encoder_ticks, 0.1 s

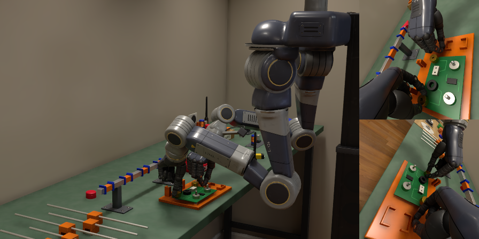R joints 55 26 -91 103 48 -71 -37, 363 -16 24, 1 1 -100, 23 97 1, 0, tips 15 39 121, 17 52 123, 6 43 73, -10 40 64, -21 40 58. L joints 45 -4 -38 114 28 -89 -52, 377 133 39, 0 0 -100, -65 76 0, 0, tips 3 -38 124, 26 -59 125, 7 -45 70, -10 -41 63, -21 -40 57. Torso joints 621. Base. Camera -312 1389 533, 47 -86 -19, -88 -48 1
2675,2345,1015,3223,2598,1243,1628,0,15,39,121,17,52,123,6,43,73,-10,40,64,-21,40,58,2556,2002,1614,3340,2363,1038,1456,0,3,-38,124,26,-59,125,7,-45,70,-10,-41,63,-21,-40,57,621,0,0,2048

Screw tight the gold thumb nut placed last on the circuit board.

2682,2338,1003,3202,2593,1255,1614,5,15,33,124,15,61,125,6,43,73,-10,40,64,-21,40,58,2556,2007,1613,3338,2365,1037,1459,1,-1,-36,124,30,-61,125,7,-45,70,-10,-41,63,-21,-40,57,620,0,0,2048
